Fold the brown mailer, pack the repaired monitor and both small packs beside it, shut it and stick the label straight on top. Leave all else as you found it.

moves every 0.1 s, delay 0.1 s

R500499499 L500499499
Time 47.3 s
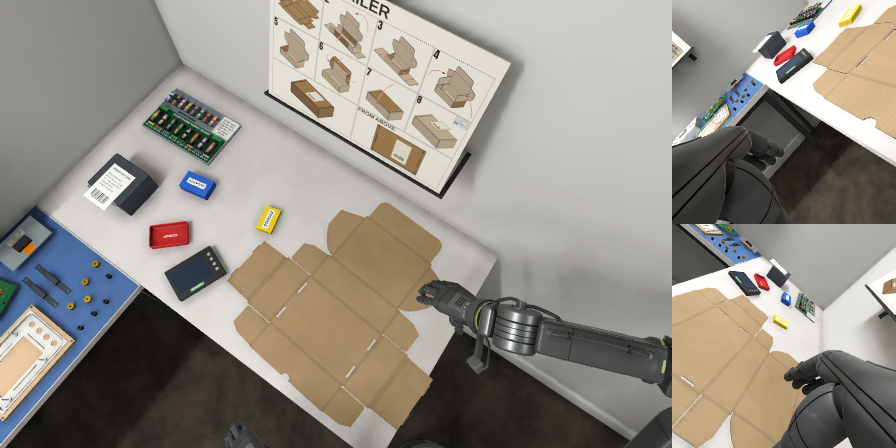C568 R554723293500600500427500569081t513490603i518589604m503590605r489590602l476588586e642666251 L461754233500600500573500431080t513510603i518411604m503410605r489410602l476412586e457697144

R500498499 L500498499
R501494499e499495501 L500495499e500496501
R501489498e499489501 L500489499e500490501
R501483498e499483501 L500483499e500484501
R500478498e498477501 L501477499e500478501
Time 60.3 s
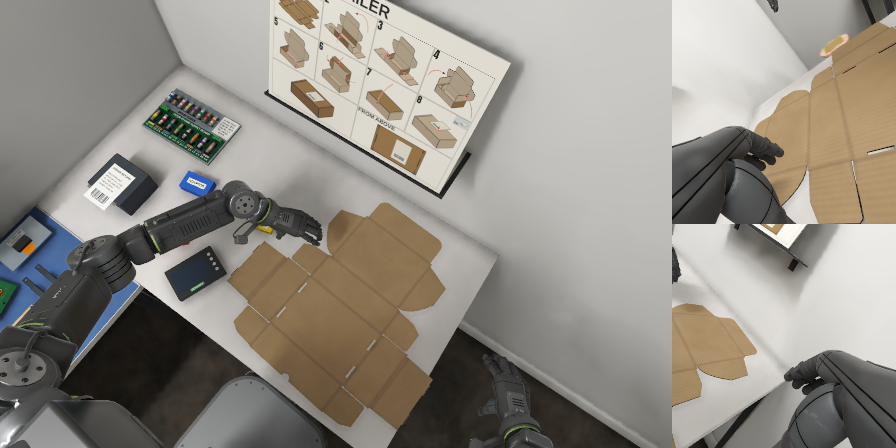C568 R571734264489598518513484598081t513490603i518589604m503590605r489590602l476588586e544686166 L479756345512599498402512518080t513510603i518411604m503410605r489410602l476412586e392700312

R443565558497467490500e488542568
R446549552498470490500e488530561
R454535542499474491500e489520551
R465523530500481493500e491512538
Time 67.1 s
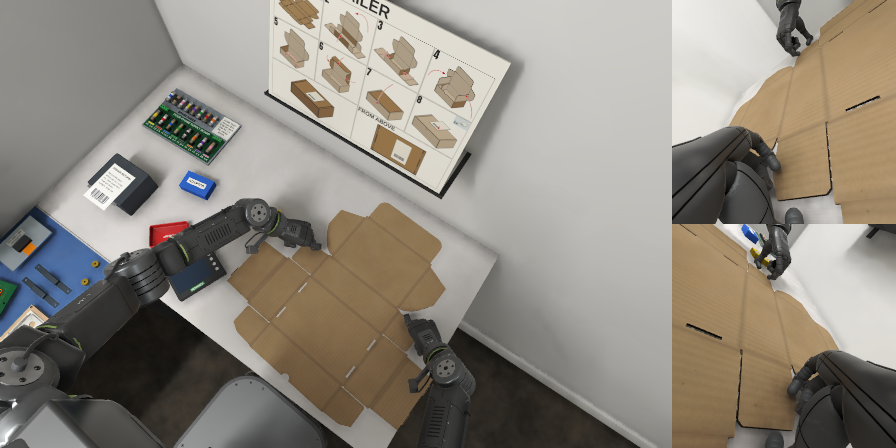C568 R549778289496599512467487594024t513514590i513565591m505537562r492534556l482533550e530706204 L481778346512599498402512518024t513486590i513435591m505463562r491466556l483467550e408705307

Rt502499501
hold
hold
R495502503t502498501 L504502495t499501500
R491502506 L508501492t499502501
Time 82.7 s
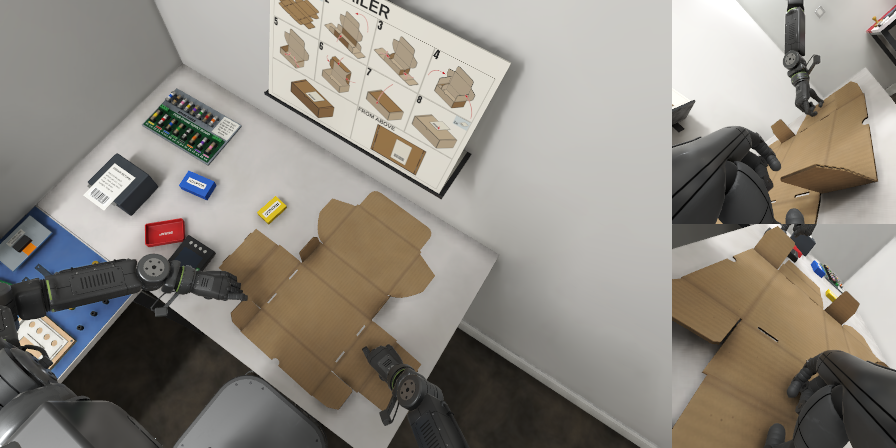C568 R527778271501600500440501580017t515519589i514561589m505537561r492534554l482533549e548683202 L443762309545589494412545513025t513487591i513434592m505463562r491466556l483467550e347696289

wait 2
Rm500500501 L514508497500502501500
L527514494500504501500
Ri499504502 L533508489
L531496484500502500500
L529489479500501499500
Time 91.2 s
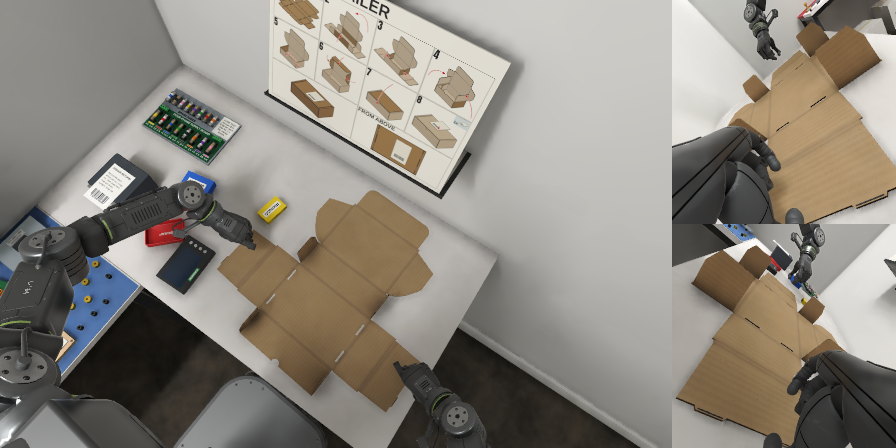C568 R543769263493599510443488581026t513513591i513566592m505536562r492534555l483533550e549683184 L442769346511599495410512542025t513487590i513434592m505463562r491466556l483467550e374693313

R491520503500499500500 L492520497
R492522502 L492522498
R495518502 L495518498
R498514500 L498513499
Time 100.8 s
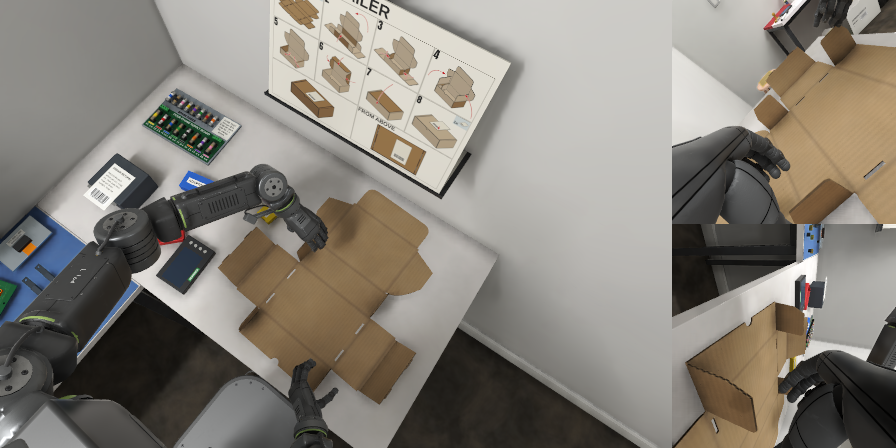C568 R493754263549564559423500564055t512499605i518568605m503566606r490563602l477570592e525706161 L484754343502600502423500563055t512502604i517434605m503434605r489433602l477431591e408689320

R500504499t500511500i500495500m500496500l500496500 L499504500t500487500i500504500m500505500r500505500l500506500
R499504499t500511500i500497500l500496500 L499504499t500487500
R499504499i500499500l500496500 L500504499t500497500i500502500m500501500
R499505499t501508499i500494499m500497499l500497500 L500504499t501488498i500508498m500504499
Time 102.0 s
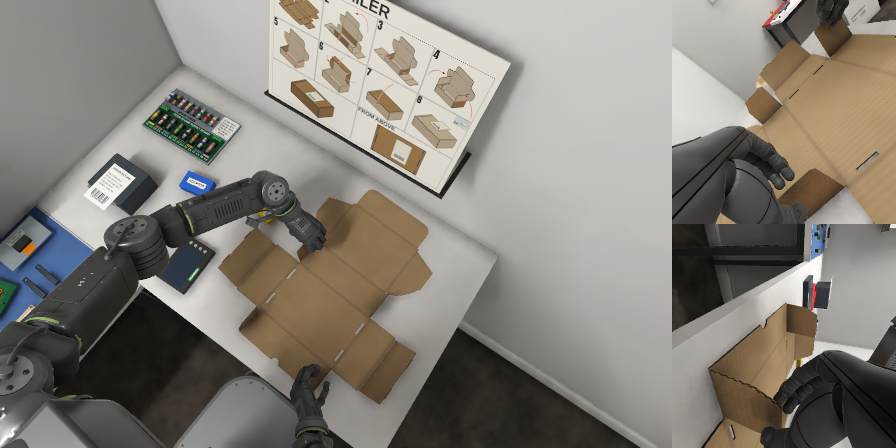C568 R493761263549564559423500564015t513526603i517553604m504554605r490556602l477558592e522708161 L484761343502600502423500563021t513478604i517445605m503445605r489444602l477442591e412691317

R500509499t499500501i500499501m500497501r500496500l500494500 L499509499t500493499i500504499m500502500r500506500l500507500
Rt500503501m500497501 L499505499t499502501i500499501m500501501r500502500l500502500
Rt500505500i500496500m500496500r500496500l500494500 L499502499t499498501i500503501m500504501r500505500l500505500
Rt500505500i500495500m500495500r500496500l500494500 Lt500499501i500503501m500505500r500505500l500505500
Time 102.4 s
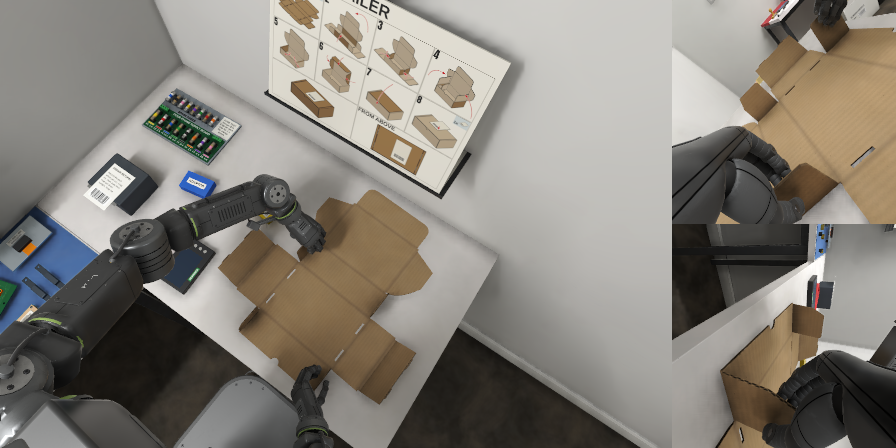C568 R493764263549564559423500564013t513526605i517552605m504552605r490553602l476553592e521709161 L484764343502600502423500563014t513474604i517448605m503446605r489447602l477446592e414692316

R499500499t500505500m500495500r500496500l500494500 Lt500497501i500505500m500505500
Rt500505500i500496500m500495500r500496500l501494500 Lt500496500i500506500m500506500r500505500l501505500
Rt500505500i500495500m500495500r500496500l501495500 Lt500495500i500506500m500505500r500506500l501505500
Rt500505500i500495500m500495500r500496500 Lt500494500i500506500m500506500l500505500
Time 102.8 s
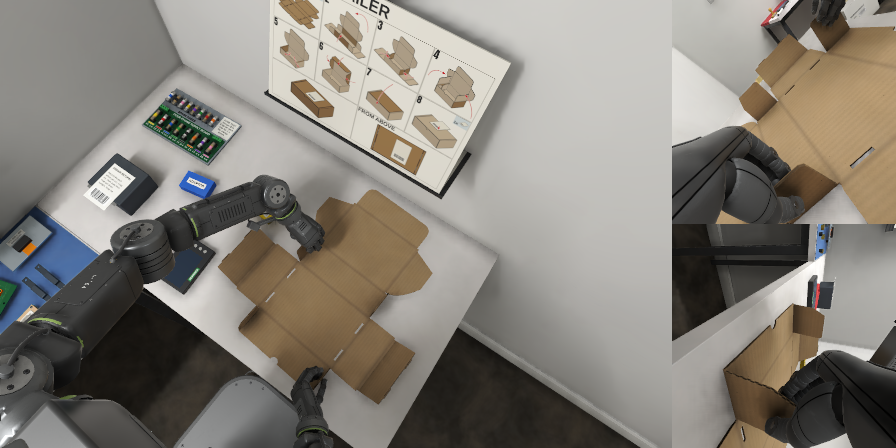C568 R493764263549564559423500564003t513532605i517547605m504547605r490548602l477546592e521709161 L484764343502600503423500563006t513471605i517453606m503453606r489453602l477451592e414692316

Rt500502500i500495500m500495500r500495500 Lt500495500m500505500r500504500l500504500
Rt501513495i500494497m500497498r500494500l500498500 Lt500496499i500504499m500501499r500504500l500504500
Rt503526487i499489494m500495496 Lt502483493i499510496m500503497r500506499l500505500
Rt505534480i499485491m501493495 Lt504472485i499515492m501506495r501505498
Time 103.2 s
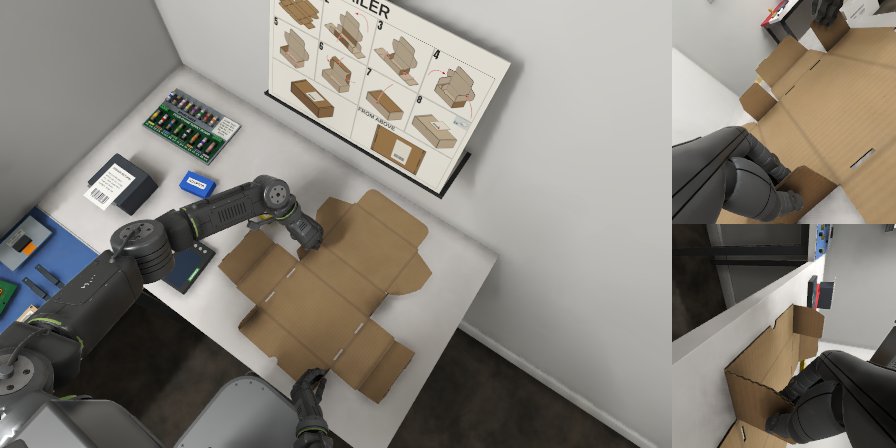C568 R493764263549564559423500564000t513533605i518544606m503544606r489543602l477543592e521709161 L484764343502600503423500563000t513469605i517457606m503456606r489457603l477457592e414692316

Rt504532481m501492495r501495497 Lt505467481i499517491m501508496r502507497
Rt504531482i499482491m501491495r501493497l500498500
Rr501494497 Li499518491
Lr501508496
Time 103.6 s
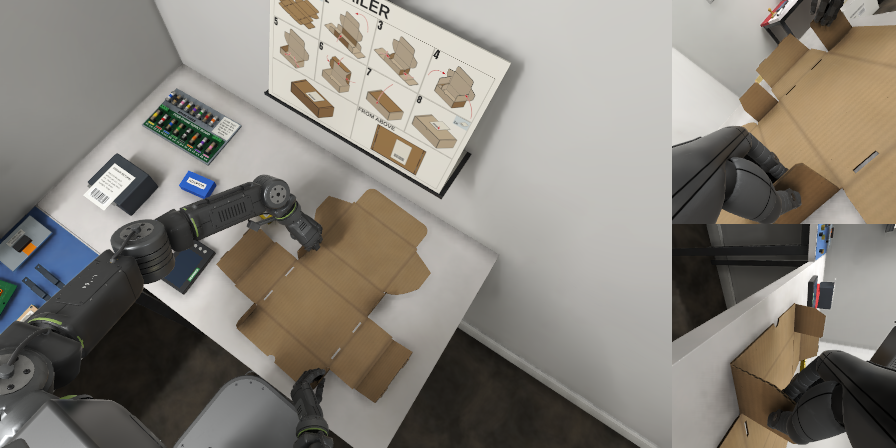C568 R493764263549564559423500563000t514535604i517545605m504544605r489542602l477542592e521709161 L484764343502600503423500564000t513467604i517458605m505457605r489457603l476460592e414692316

Lt504469483m499508496
hold
hold
hold
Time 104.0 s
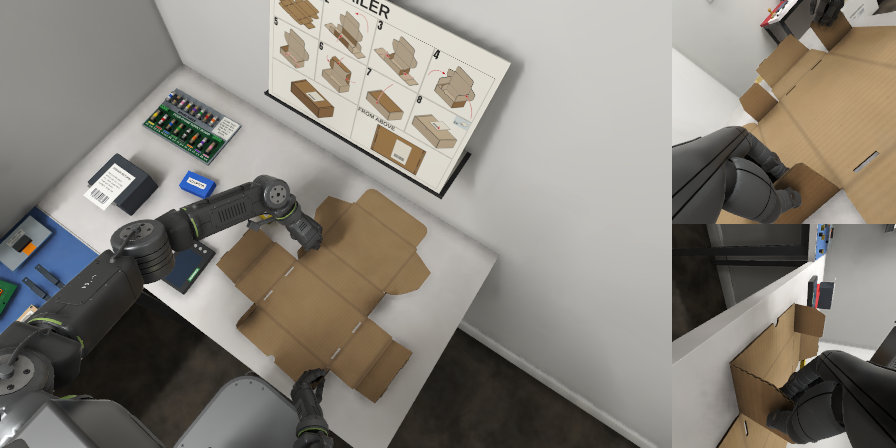C568 R493764263549564559423500563000t514535604i519545605m505544605r489542602l477541592e521709161 L484764343502600503423500564000t513467604i518458605m502457605r489457603l476460592e414692316

R501498502497500503500
R504495505491500507500
R507492509485500512500
R509491512480500516500
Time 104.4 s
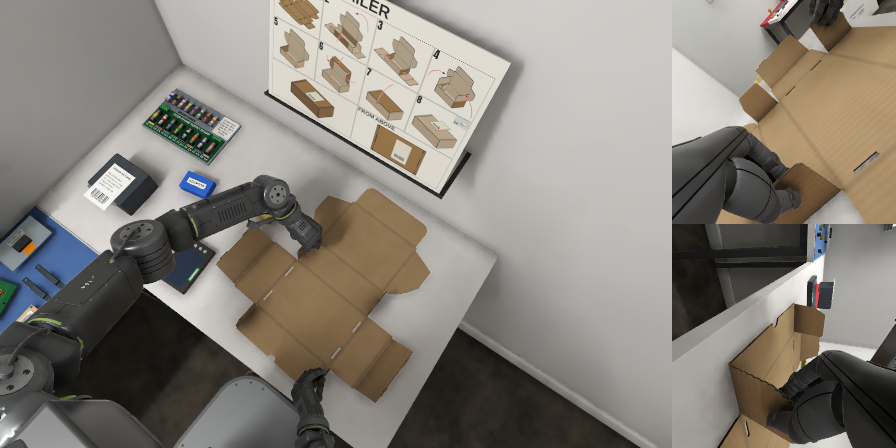C568 R493763264546569556423500563000t514535604i519545605m505544605r489542602l477541592e526707165 L484764343502600503423500564000t513467604i518458605m502457605r489457603l476460592e414692316

R511492514477500519500 Lr502509496
R513493515474500520500
R514494516473500521500
R515495517472500522500t502532482i498483492m499493497
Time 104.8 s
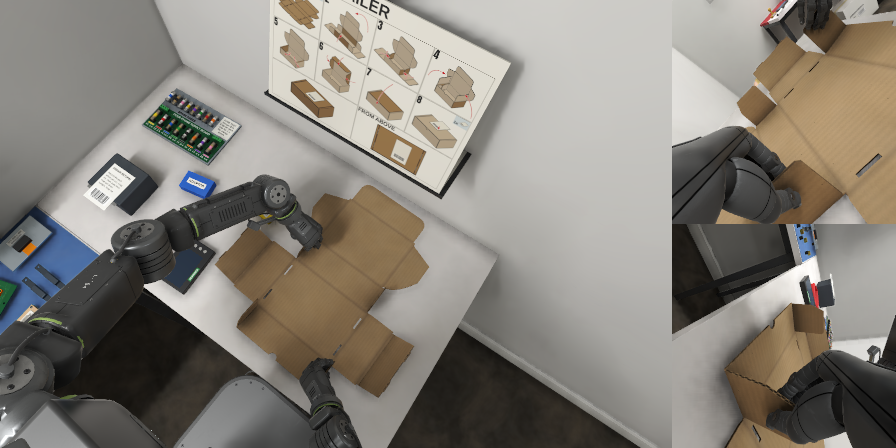C568 R497762268530588536422500563000t514534604i519544605m505544604r489542602l477541592e539698180 L484764344502600503423500564000t512467604i518458605m502457605r488458603l476460592e414692316

R514497518472500522500
R515498519472499522500 Lm502506497r503509495
R513500520475498520500t503533481i499486493r502493497
R512503520480497516500
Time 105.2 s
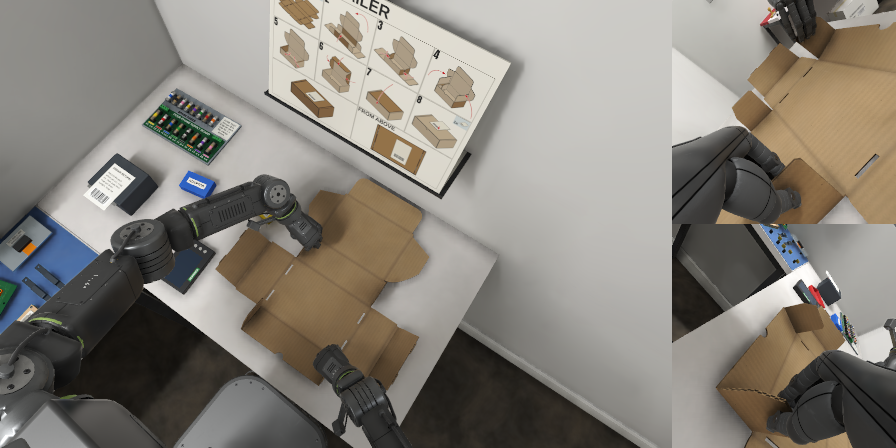C568 R500762272507599507421501562000t512533605i517542604m502543604r489544603l477541592e546689196 L484764344502600503423500563000t513467604i518457606m503458605r489459602l476460592e414692316

R510505519486497512500i499488494m501494498r502491496 Lr502506497
R509508518492497507500
R508510516497497504500t506534480i497489494m502492496r502488494
R508513515499497501500
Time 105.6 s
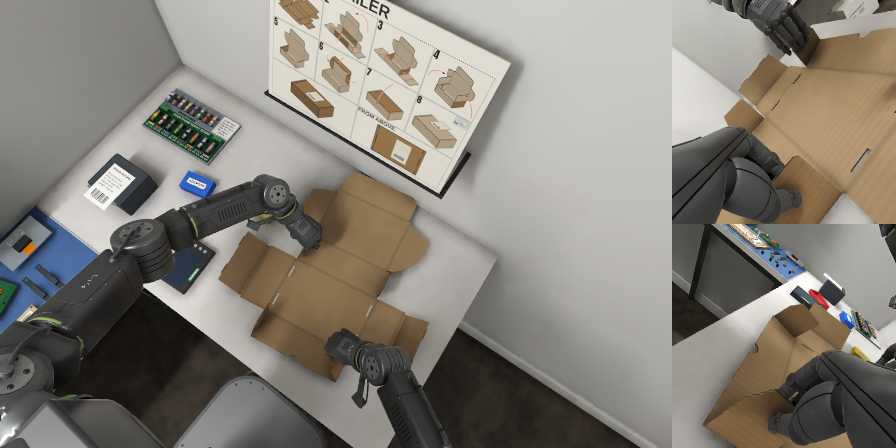C568 R503763277495599492418501558000t511533605i521542604m502545606r489548604l477541592e544690205 L484764344502600503423500563000t514467604i518457606m504458604r490461602l476460592e414692316

R509517514500497501500t506533481i497486492m501490494r501490495
R508520513500497500500 Li498520490r500503498
R507520510
R504515506501499500500r500490496
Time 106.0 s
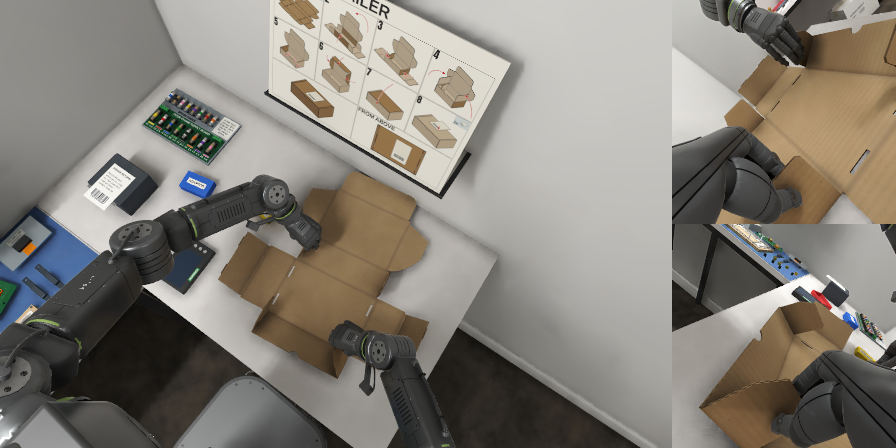C568 R506766282495599490416501554000t508534604i516542604m503546606r490548604l477541592e541692210 L484764344502600503423500563000t514467604i518457606m504458604r490461602l476460592e414692316

hold
hold
hold
hold
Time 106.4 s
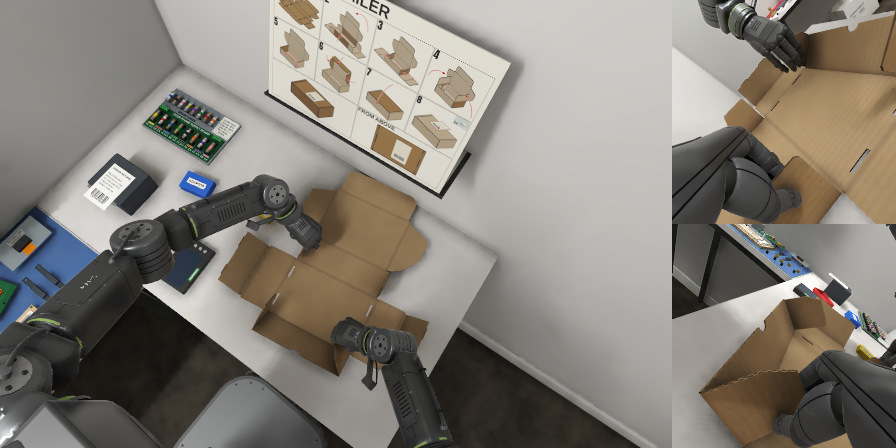C568 R506767283495599491415501553000t507534604i516542603m502546606r489545602l477541592e540692211 L484764344502600503423500563000t514467604i517457606m504458604r490460602l476460592e414692316

L493498501507489496500
L485497502515480491500
L482495496523481486500e421502503
L484494488527488484500t502470483r502507496
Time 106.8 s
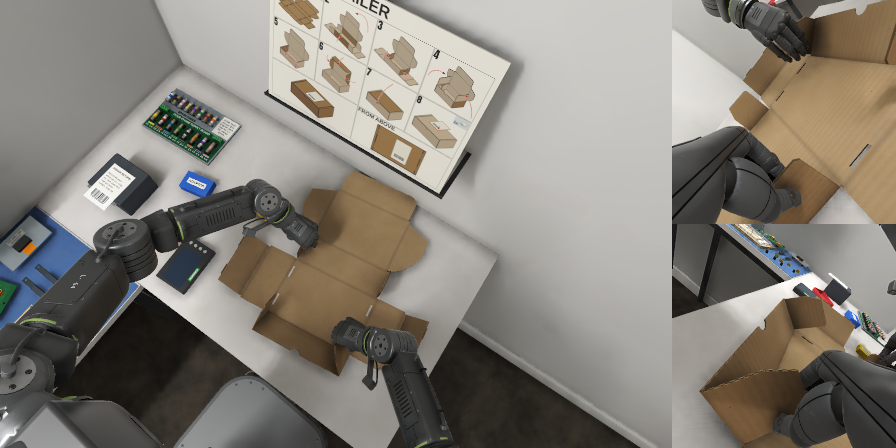C568 R506767283495599491415501553000t507534603i516542603m502546606r489545602l477541592e540692211 L481764345507598517414497551000t513467604i517457606m504457605r489458603l476460592e399694317

L487495481529495483500
L490497476531500483500
L492499474532502482500
L493500473533503482500
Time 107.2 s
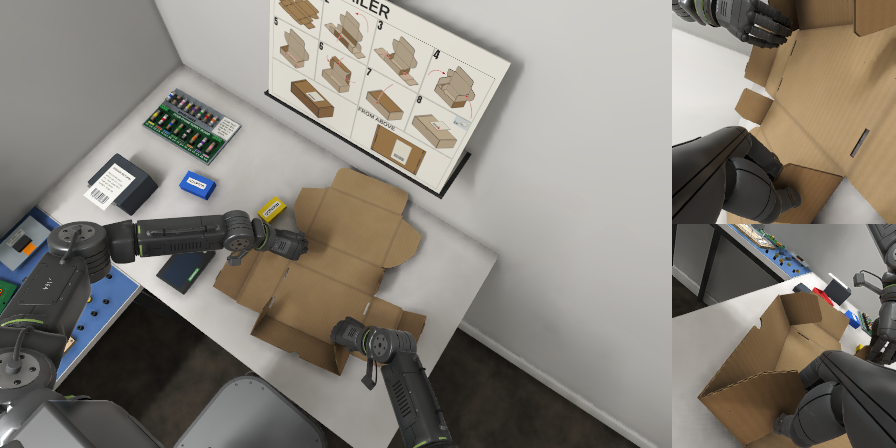C568 R506767283495599491415501553000t507535603i516542603m502547606r489545602l477541592e540692211 L477763340522584549411496546000t512467604i517457605m504457605r490457603l476460592e382695314

L493502475533502483500
L492505478531501485500
L492505484522500489500t504469483i499518491r501508495l501500500
L494504490513500494500
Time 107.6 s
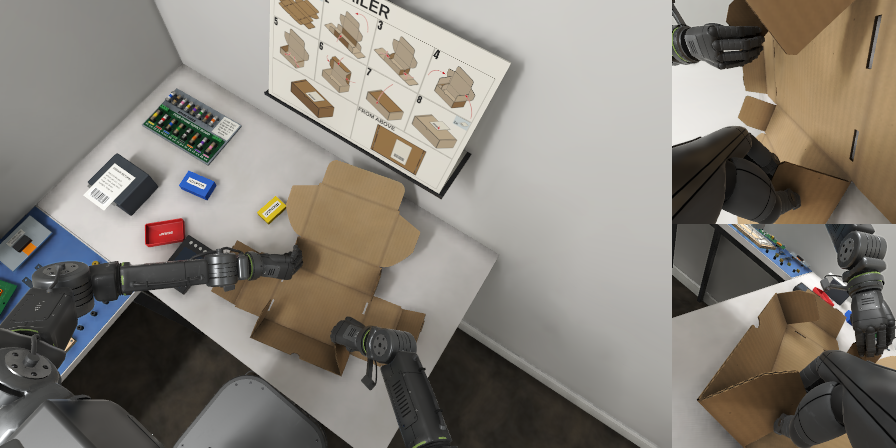C568 R506768283495599491415501553000t506535603i516541603m502547606r489545602l477541592e540692211 L475763334536559572412497547000t512468604i517458605m504457605r490457603l476460592e372709297

hold
hold
hold
hold
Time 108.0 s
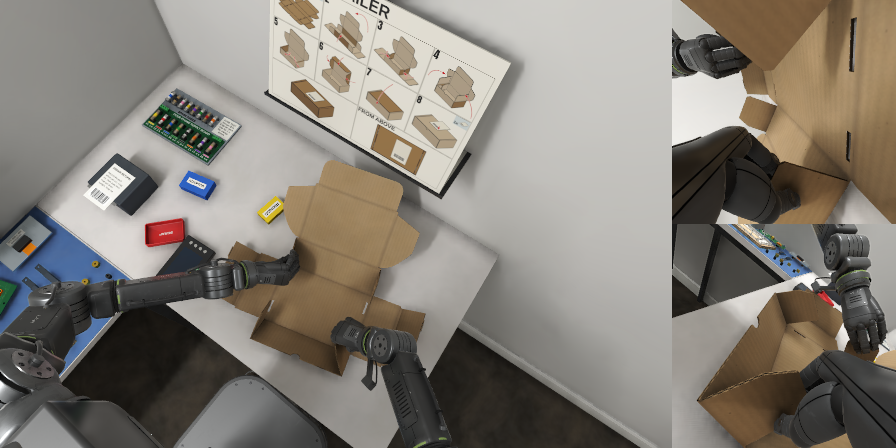C568 R506768283495599491415501553000t506535603i516541603m502547606r489545602l477541592e540692211 L474763334538554575412497547000t512467604i517458605m504457605r490457602l476460592e371711293

L496504501501494501500
L491505502501490502500t505469483m500506497
L490506499500490502500
L490506495499493502500
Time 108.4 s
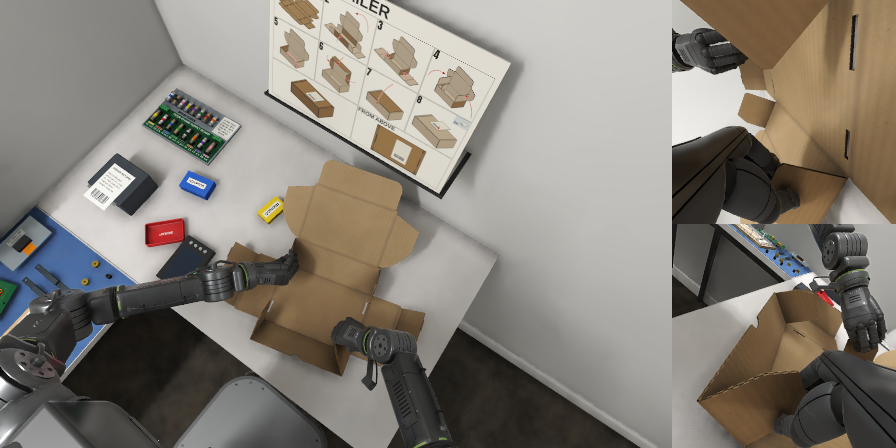C568 R506768283495600491415501553000t506535603i516541603m502547606r489545602l477541592e540692211 L472763334532554578409496541000t511467604i517458605m504457605r490456603l476460592e371713288

L492506493498496502500
L494506491498498502500
L495507490497499502500
Rm502487493 L495508489t507469483i499517491
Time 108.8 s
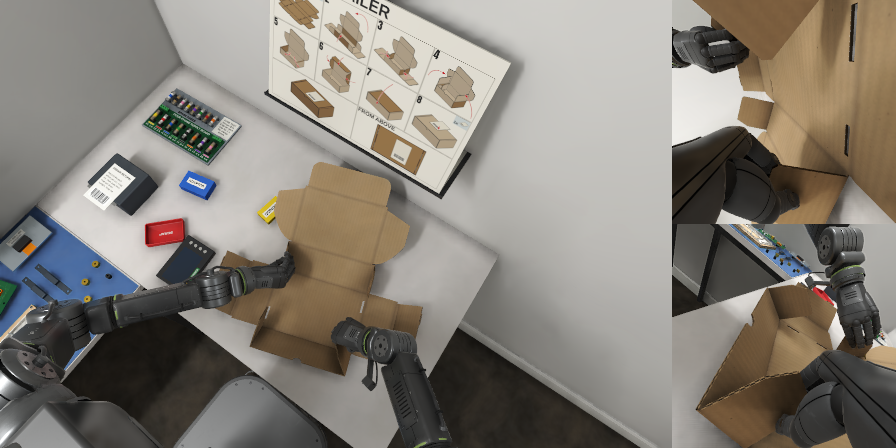C568 R506768283495600491415501553000t504535603i516540603m502548606r490541601l477541592e540693211 L470763332529556578408495538000t510467604i517458605m504457605r489456603l476460592e370714285

Ri500488494r500501501 L495509489497500502500
L495510489497500501500
Ri500489495r500499500 L495512489497500502500
L495514489496500502500t510468482i498516492l503501499
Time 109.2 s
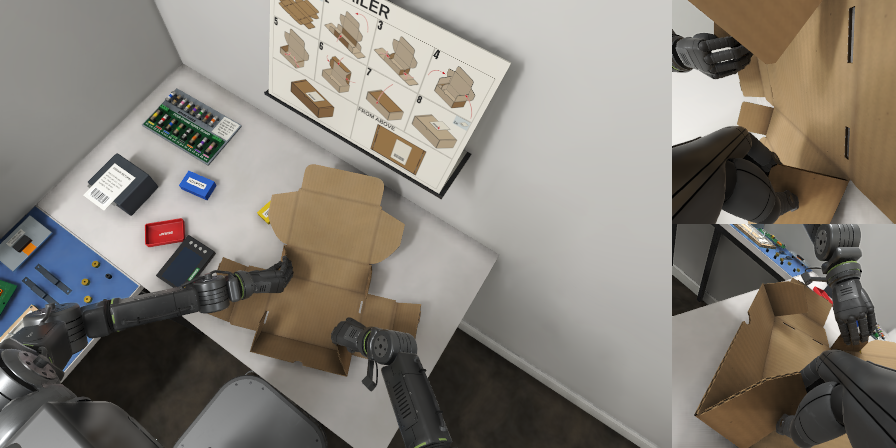C568 R507768283495600491416501554000t504536603i517540603m505547606r490541601l477541592e540693211 L469764329528557577407495537000t509468604i517458605m504457605r489456603l474460592e369715283

Rt514531483r501497499 L495515489t508468482i498518491m500508495r501505498l503501500
L495516490496500502500
L495517490
L496515491496501501500
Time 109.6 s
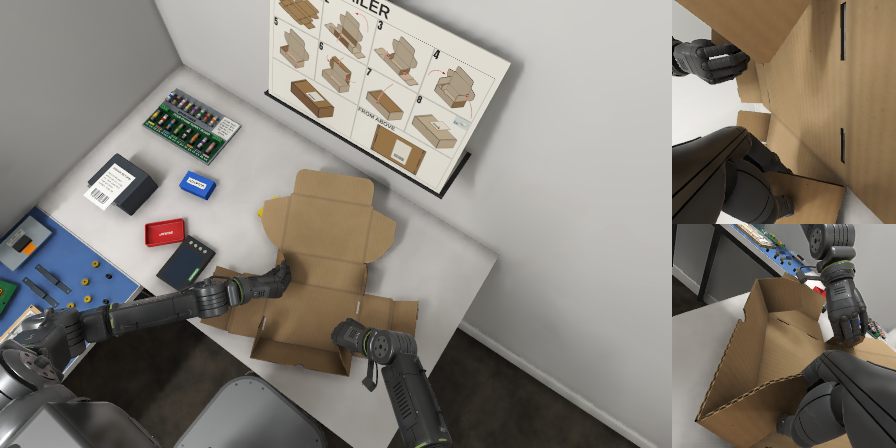C568 R507768282495600491416501554000t504536603i516539602m505547606r491538600l477541592e540693211 L468767326526560576407495537000t503470603i518460604m502458605r490455603l474460592e368715282

L497515491496501501500t514466483i498515493r501507497l501501499
Rt516531482m499487493 L497514491t516466483r501508496l502501499
L497511493497501501500
L498508495t519465483i498517491m502505497
